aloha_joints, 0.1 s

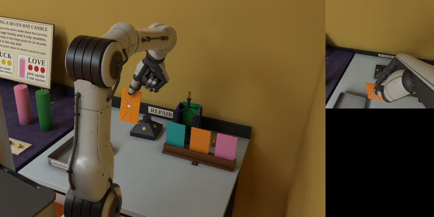R joints -11 0 102 8 62 -5, 564 235 1135, -27 48 -83, 96 4 -29, 0, tips 21 56 176, 23 76 178, 9 64 90, -14 60 79, -31 59 72. Torso joints 488. Base. Camera -410 -451 1667, 77 44 -45, 51 -86 4
[-0.194, 0.009, 1.775, 0.131, 1.090, -0.089, 0.00, 0.021, 0.056, 0.176, 0.023, 0.076, 0.178, 0.009, 0.064, 0.090, -0.014, 0.060, 0.079, -0.031, 0.059, 0.072, 0.488, 0.000, 0.000, 0.000]

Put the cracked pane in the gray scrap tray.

[-0.286, -0.023, 1.820, 0.069, 1.120, 0.032, 0.00, 0.022, 0.068, 0.172, 0.025, 0.064, 0.174, 0.009, 0.063, 0.090, -0.014, 0.060, 0.079, -0.031, 0.059, 0.073, 0.488, 0.000, 0.000, 0.000]
